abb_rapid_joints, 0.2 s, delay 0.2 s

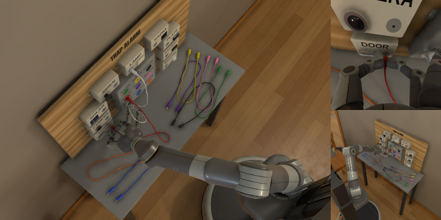R joints -67 35 -38 100 126 -16 0, 715 355 79, 81 3 -59, 11 -99 10, 5, tips 0 -16 159, 30 124 158, 0 12 162, -30 126 156. Torso joints 497. Base. Camera 238 573 1490, 25 -29 -92, -70 -71 3
MoveAbsJ [-67.4,34.7,-37.8,99.8,126.1,-16.2,0.3], vmax, fine, tool0;
g_MoveTo 5.0;
Set_thumb [0.0,-16.3,159.3];
Set_index [30.3,123.9,157.8];
Set_middle [0.0,12.0,161.6];
Set_ring [-30.3,125.9,155.7];
Set_torso [497.0];
Set_base [0.0,0.0,0.0];

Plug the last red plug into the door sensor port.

MoveAbsJ [-65.8,35.2,-36.6,98.7,126.6,-16.3,-0.6], vmax, fine, tool0;
g_MoveTo 0.0;
Set_thumb [0.0,-5.4,153.0];
Set_index [30.3,126.2,155.5];
Set_middle [0.0,-5.1,151.4];
Set_ring [-30.3,126.2,155.4];
Set_base [0.1,0.0,0.0];
